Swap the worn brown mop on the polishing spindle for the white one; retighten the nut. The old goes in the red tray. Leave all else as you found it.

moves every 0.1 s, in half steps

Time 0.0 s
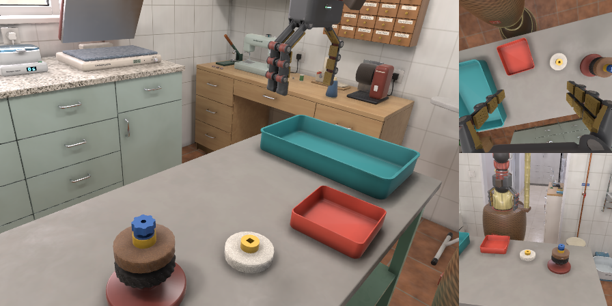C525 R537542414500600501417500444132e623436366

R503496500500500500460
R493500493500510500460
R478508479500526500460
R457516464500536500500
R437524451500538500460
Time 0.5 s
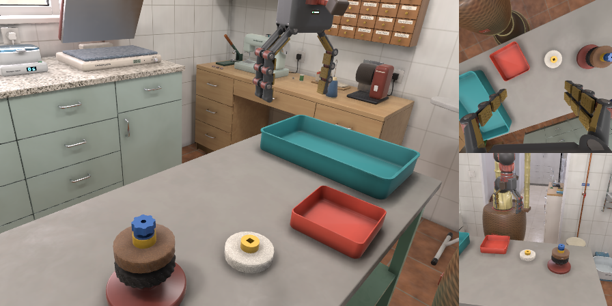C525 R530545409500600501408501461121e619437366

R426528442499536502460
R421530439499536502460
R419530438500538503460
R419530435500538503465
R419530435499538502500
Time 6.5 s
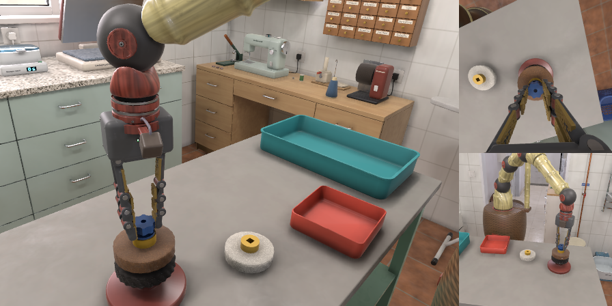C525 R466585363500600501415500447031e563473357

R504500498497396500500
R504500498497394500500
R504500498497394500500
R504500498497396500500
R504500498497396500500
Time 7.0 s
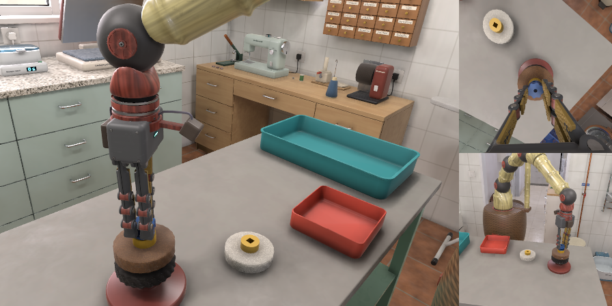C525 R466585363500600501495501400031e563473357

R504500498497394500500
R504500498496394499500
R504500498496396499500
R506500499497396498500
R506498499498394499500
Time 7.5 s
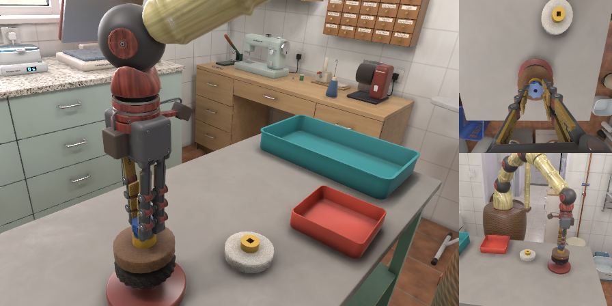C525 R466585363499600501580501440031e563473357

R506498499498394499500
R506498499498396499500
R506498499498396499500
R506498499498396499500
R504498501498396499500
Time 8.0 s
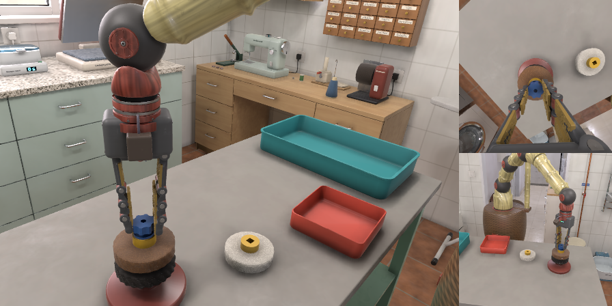C525 R467585363499600500595500532031e564473357

R504498501498396499500
R504496501498396499500
R504496501500396500500
R504494501500404500500
R504494501500438500500
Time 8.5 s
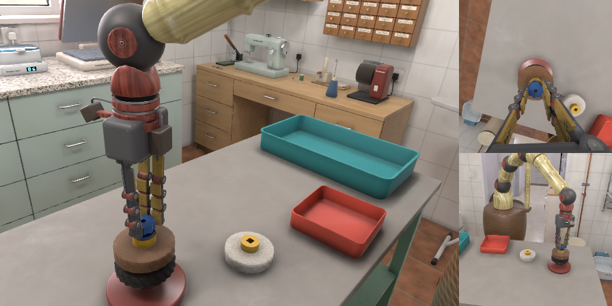C525 R467585363500600500533500595031e564473357

hold
hold
hold
R504494501500500500514
hold
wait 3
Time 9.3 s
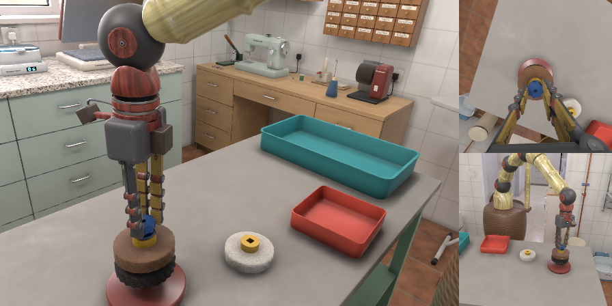C525 R467585363500600500528500596032e564473357

hold
hold
hold
R501496498500524500500
R501496498500566500500
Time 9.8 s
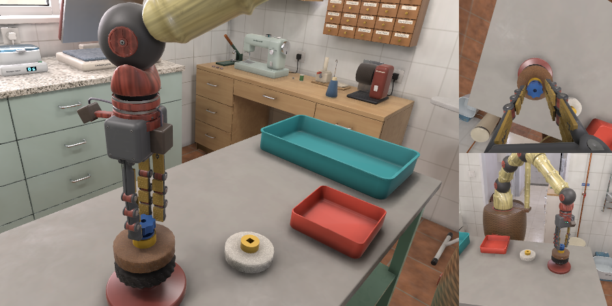C525 R467585364500600500535500594045e563473357

R504496498500594500500
R504496498500604500500
R503496500501606498500
R503496500501606498500
R503496500500604500500
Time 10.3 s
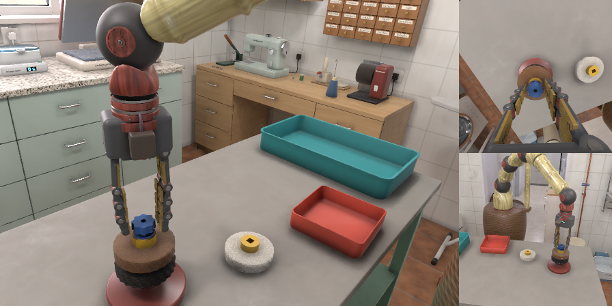C525 R467585363501600500596499528045e563474357

R503494500502604501500
R504494501501604498500
R506496499501604498500
R503498500500606500500
R503496500502606501500
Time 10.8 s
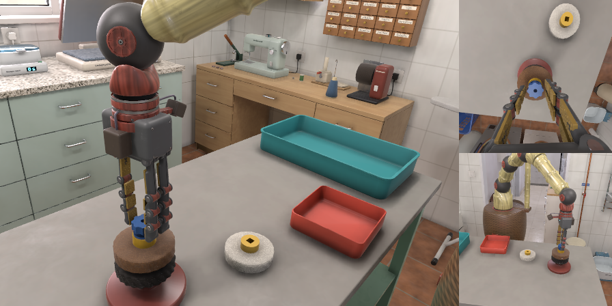C525 R466585363500600500577500436045e563473357

R503496500500604500500
R504496498500604500500
R504496501501606498500
R504496501501606498500
R503496500500604500500
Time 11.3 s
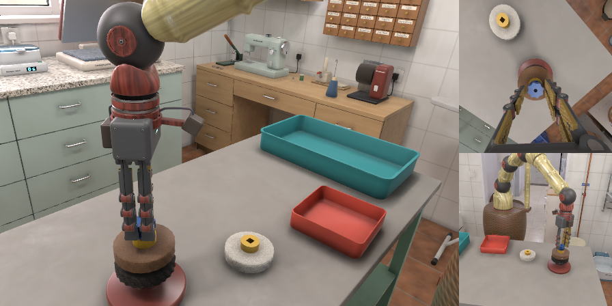C525 R467585363500600500489500401045e563473357

R504496498500604500500
R504496498500604500500
R503496500501604498500
R503496500501606498500
R503496500502606501500
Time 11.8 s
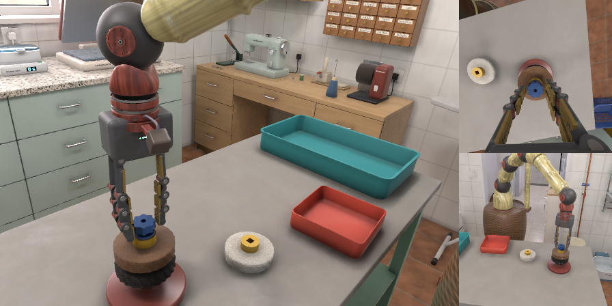C525 R466585363500600500412500453045e563473357

R506496499502604501500
R506494499500604500500
R503496500500606500500
R503496500500606500500
R503498500500582500500
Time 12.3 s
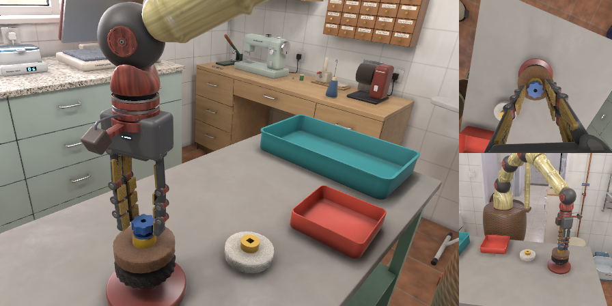C525 R466585363500600500412500548045e563473357

R503496500500540500500
hold
hold
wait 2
R506496499500500500460
R506496499500500500460
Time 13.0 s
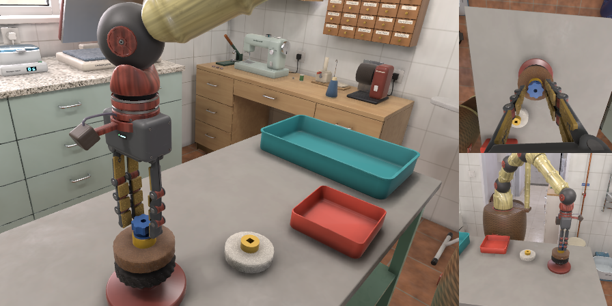C525 R467585363500600500422500562045e563473357

R503496500500500500460
hold
hold
R503496500502500501460
R504496498502500501462
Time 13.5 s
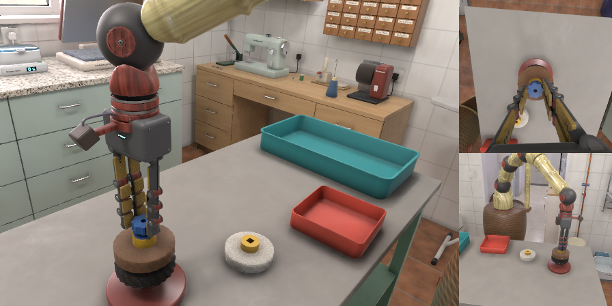C525 R467585363500600500422500562031e563473357

R503496500
hold
hold
R503496500500492500500
R503496500499456502500
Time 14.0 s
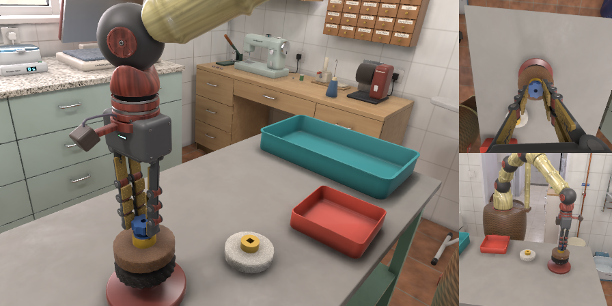C525 R467585363500600501420500561030e563473357

R503496500499418502500
R503496500499398502500
R503496500499394502500
R504496498499396502500
R504496498497396500500
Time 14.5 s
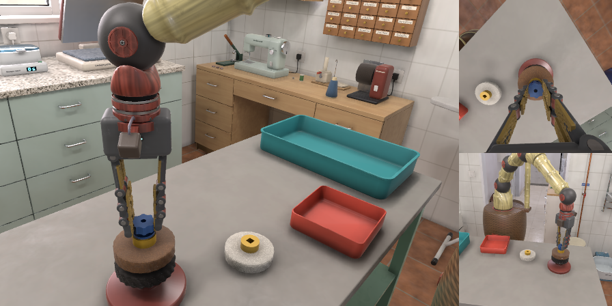C525 R467585363500600501403500477030e564473357

R504496498497394500500
R504496498499394502500
R504496498499394502500
R504496498499396502500
R504496498497396500500
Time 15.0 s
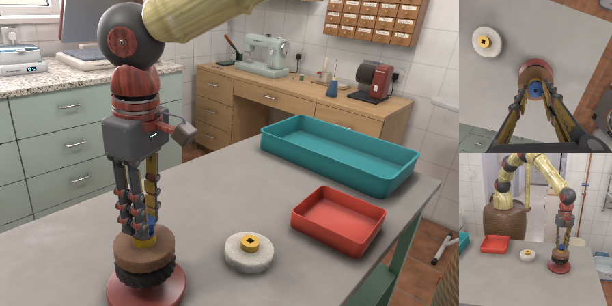C525 R467585363500600501465501406030e564473357

R506496499497394500500
R506496499497394500500
R506496499497396500500
R506494499497396500500
R506494499497394500500
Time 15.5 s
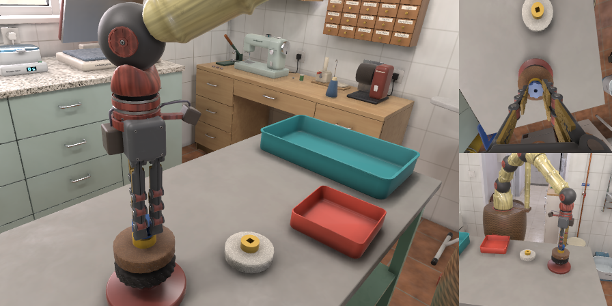C525 R466585364499600501558501418030e564473357

R506494499498394499500
R506494499498394499500
R506494499498396499500
R506494499498396499500
R506494499498394499500
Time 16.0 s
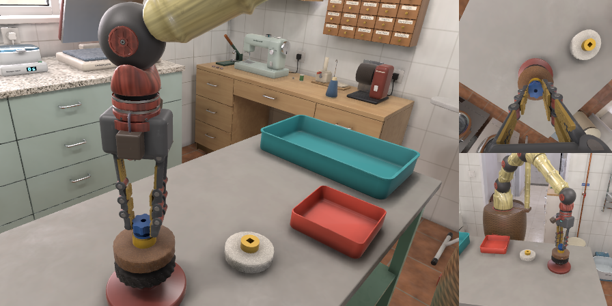C525 R466585363499600500600501503030e564473357

R506494499498394499500
R506494499498396499500
R504494501498396499500
R504494501500394500500
R504494501500402500500
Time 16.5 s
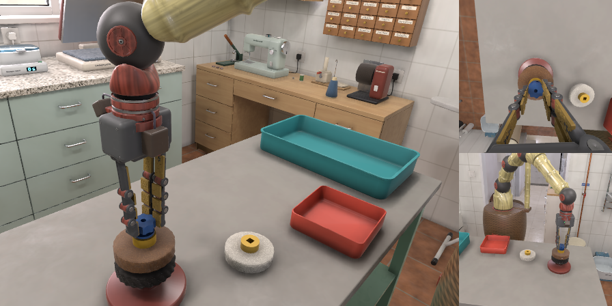C525 R466585363500600500553500585030e564473357

R504494501500438500500
hold
hold
R504494501500500500500
hold
R504494501500500500514
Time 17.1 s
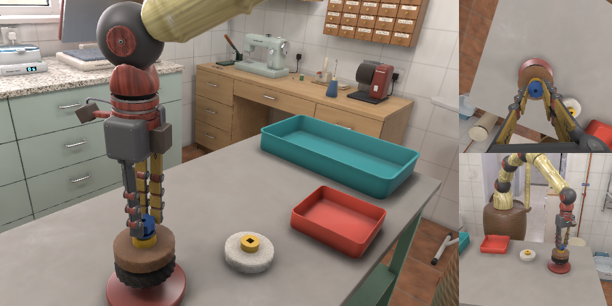C525 R466585363500600500528500596030e564473357

hold
hold
hold
hold
R503498500
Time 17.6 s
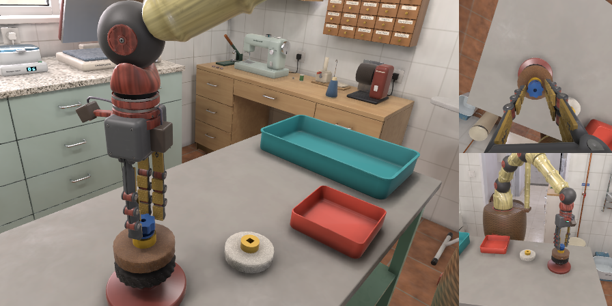C525 R467584364500600500528500596045e564473357

R503498500500508500500
R503496500500544500500
R503496500500584500500
R504496498500602500500
R504496498500604500500
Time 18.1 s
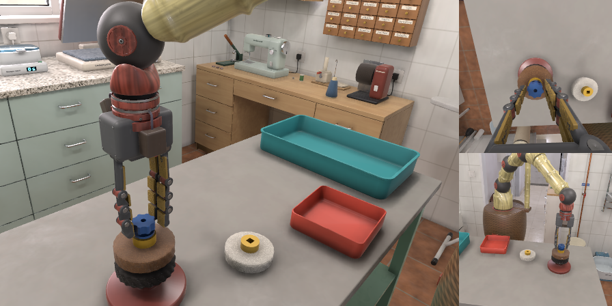C525 R467585363500600500578500563045e564473357

R503496500501604498500
R504496501501604498500
R503496500503606500500
R503494500502606501500
R504496498500604500500
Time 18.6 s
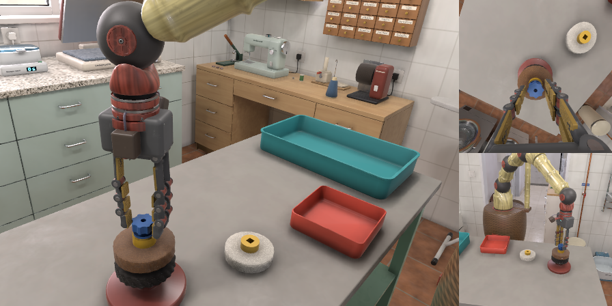C525 R466585363500600500595500470045e564473357

R504496501500604500500
R503496500501606498500
R503496500501606498500
R504496498500604500500
R503496500502604501500
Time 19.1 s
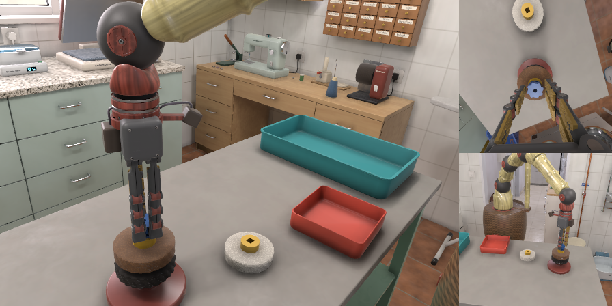C525 R466585363500600500529500404045e564473357

R504494501500604500500
R504496501500604500500
R503496500501606498500
R504496498501606498500
R504496498500604500500
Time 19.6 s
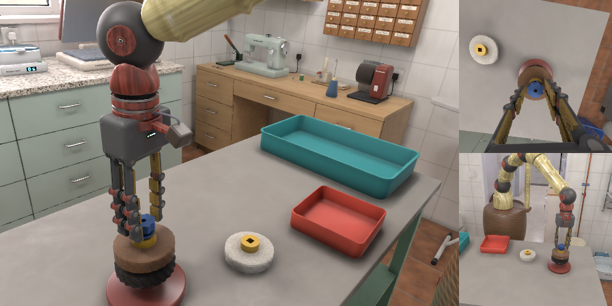C525 R467585363500600500436500423045e564473357

R503496500500604500500
R504496501500606500500
R503496500500606500500
R503496500501604498500
R503496500501604498500
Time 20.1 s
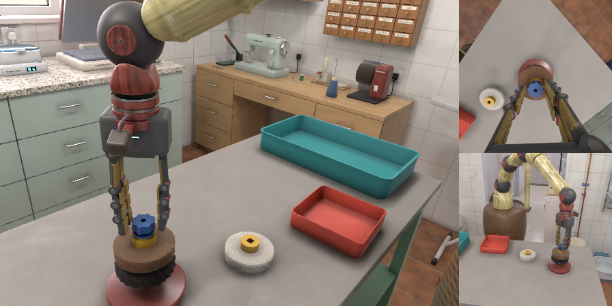C525 R467585363501600500400501510045e563473357

R504496498502604501500
R504496498502598501500
R506494499500562500500
R504496501500522500500
hold
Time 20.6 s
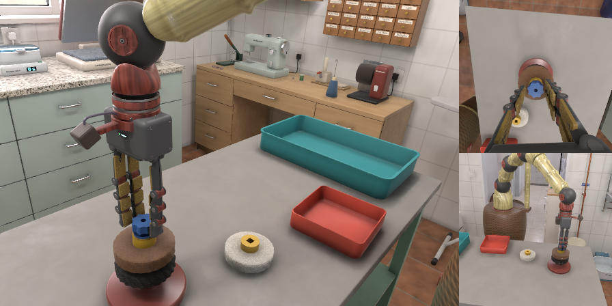C525 R467585363500600500422500562045e564473357

hold
R503496500500500500460
R503496500500500500460
R503496500500500500460
hold
R504496498500500500461
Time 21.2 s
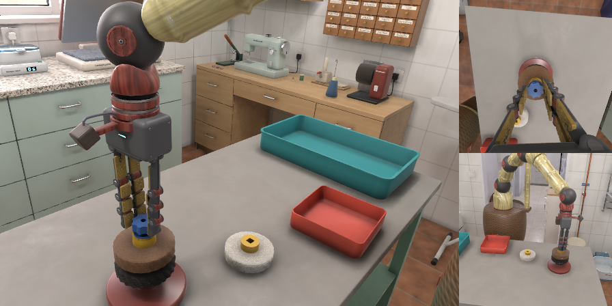C525 R467585363500600500422500562032e564473357

hold
hold
hold
R503494500500492500500
R503494500499456502500
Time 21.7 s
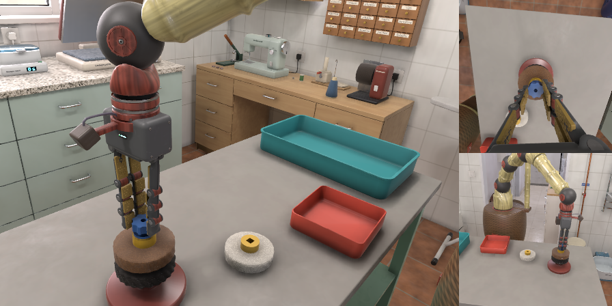C525 R467585363500600500420500560030e563473357

R503494500499418502500
R503494500499398502500
R503494500499396502500
R503494500499396502500
R503494500499394502500
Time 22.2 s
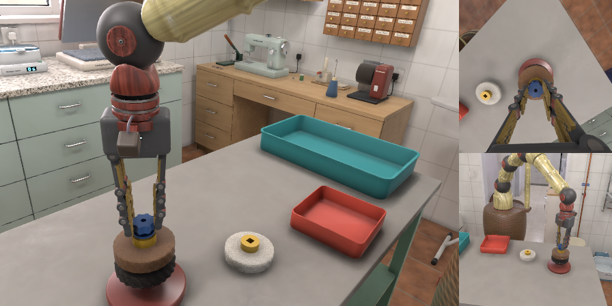C525 R467585364500600501403500477030e564473357

R503494500499394502500
R503494500497396500500
R503494500497396500500
R503494500497394500500
R503494500497394500500
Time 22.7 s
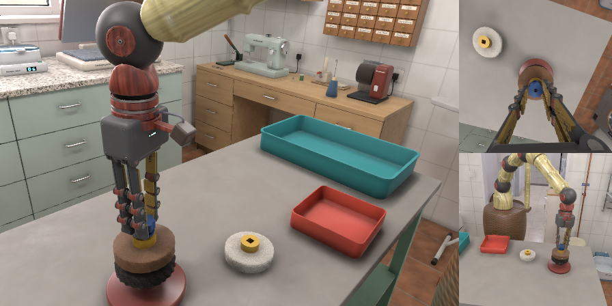C525 R466585364500600501465501406030e563473357

R503494500497394500500
R503494500497396500500
R503494500497396500500
R503494500497394500500
R503494500497394500500
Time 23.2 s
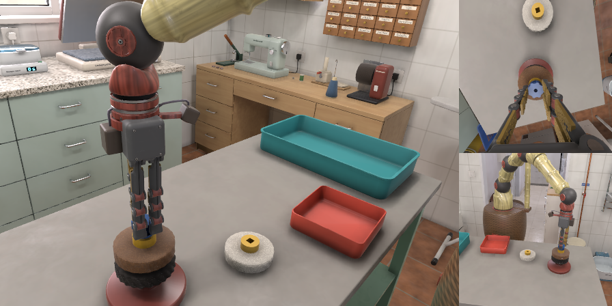C525 R466585363500600501558501419030e564473357

R503494500497396500500
R503494500498396499500
R503494500498394499500
R503494500498394499500
R503494500498394499500
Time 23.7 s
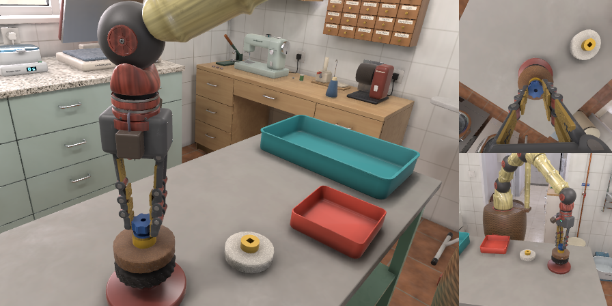C525 R466585363500600500600500503030e564473357

R503494500500394500500
R503494500500396500500
R503494500500396500500
R503494500500394500500
R503494500500402500500
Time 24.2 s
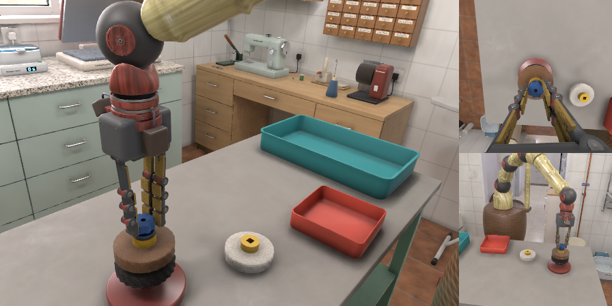C525 R466584363500600500553500585030e563474357

R503494500499438502500
hold
R503494500500496500500
hold
hold
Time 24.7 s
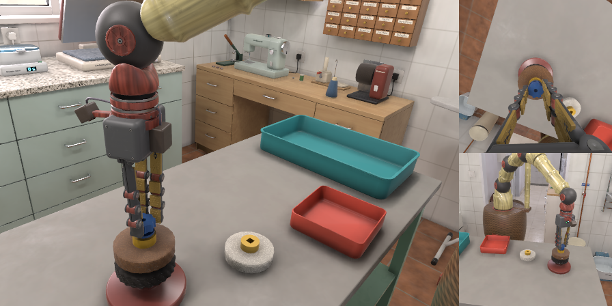C525 R467584363501600500528499596030e563474357

R503494500500500500514
hold
hold
hold
hold
hold
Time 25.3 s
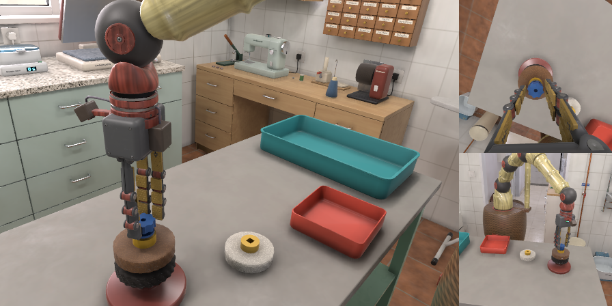C525 R466584363501600500528500596045e563473357

R504498498500508500500
R503498500500544500500
R504496501500582500500
R504496501502602501500
R504496501502604501500
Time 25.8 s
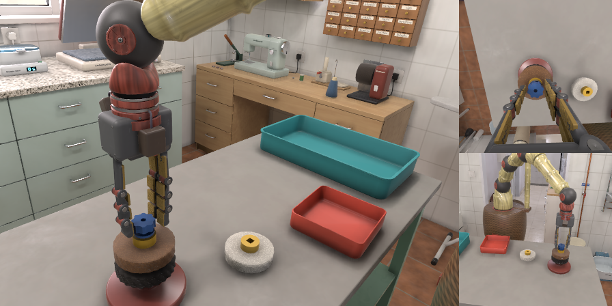C525 R466584363500600500578500563045e564473357

R504496498500604500500
R503496500500606500500
R504496501501606498500
R504496501501604498500
R503494500500604500500
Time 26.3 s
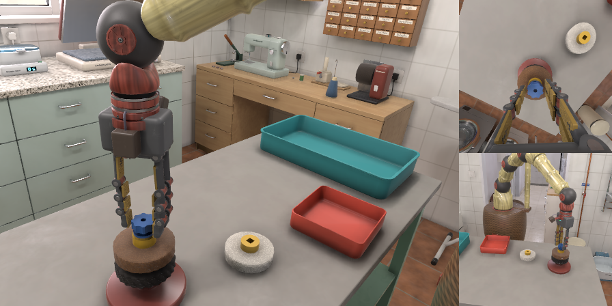C525 R467584363500600500596499470045e564473357

R503496500500606500500
R504496501501606498500
R503496500501604498500
R503496500502604501500
R504496498502604501500
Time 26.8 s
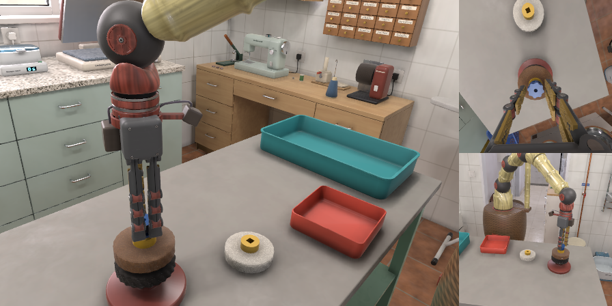C525 R466584364500600500529500404045e564473357

R504494498500604500500
R503494500500606500500
R504496501501606498500
R504498501501604498500
R503496500500604500500
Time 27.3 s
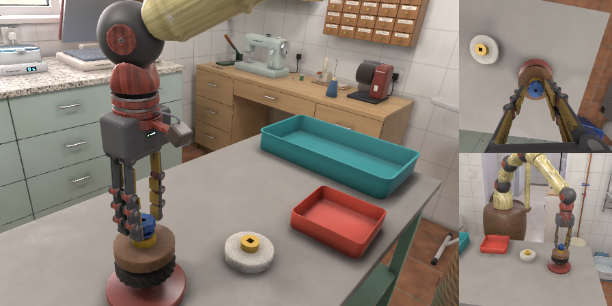C525 R467584364500600500437500423045e564473357

R503496500500606500500
R504496498500606500500
R504496498500604500500
R503496500502604501500
R504496501503604500500
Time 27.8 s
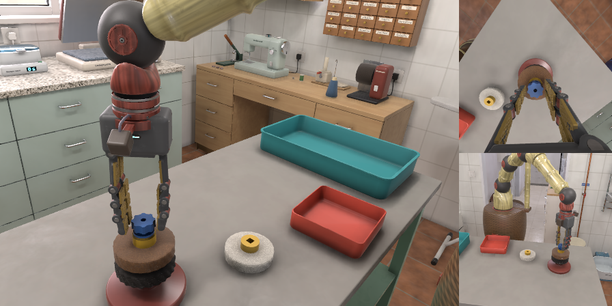C525 R466584364500600500400500510045e564473357

R506496499500604500500
R504494498500598500500
R503494500500562500500
R503496500500522500500
hold
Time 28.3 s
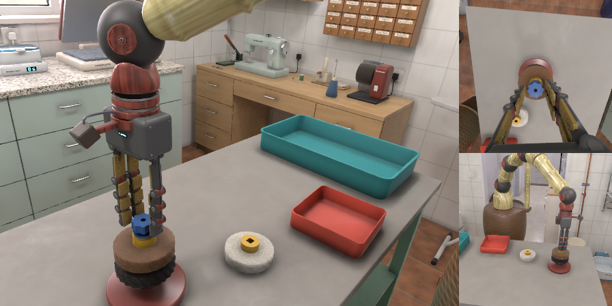C525 R467584363500600500421500562045e564473357

R503496500500500500500
hold
R503496500500500500460
R503496500500500500460
R503496500500500500460
hold
R504496498502500501460
